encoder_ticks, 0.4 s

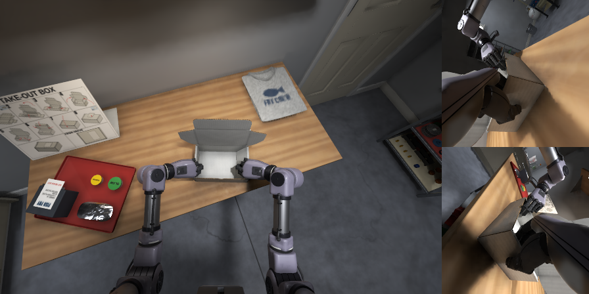R joints -9 -6 116 40 -82 -101, 412 -113 56, 50 12 -86, -4 99 12, 27, tips 15 27 125, 22 70 126, 5 67 125, -11 40 66, -27 38 59. L joints -7 0 110 52 -80 -105, 419 117 40, 50 -23 -83, 14 97 -19, 3, tips 14 -39 122, 21 -58 124, 5 -57 125, -12 -44 56, -28 -40 51. Torso joints 601. Base. Head 0 69. Camera 217 0 809, 37 0 -93, 0 -100 0
1943,1977,3369,2499,1120,904,27,15,27,125,22,70,126,5,67,125,-11,40,66,-27,38,59,1968,2052,3299,2640,1143,855,3,14,-39,122,21,-58,124,5,-57,125,-12,-44,56,-28,-40,51,601,0,0,2048,2048,2829

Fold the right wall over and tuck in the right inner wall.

1935,1974,3358,2490,1136,890,24,15,27,125,22,65,125,5,67,126,-12,40,65,-27,38,59,1964,2049,3275,2635,1151,839,0,19,-68,108,20,-44,119,5,-41,116,-12,-43,56,-27,-40,52,599,0,0,2048,2050,2829
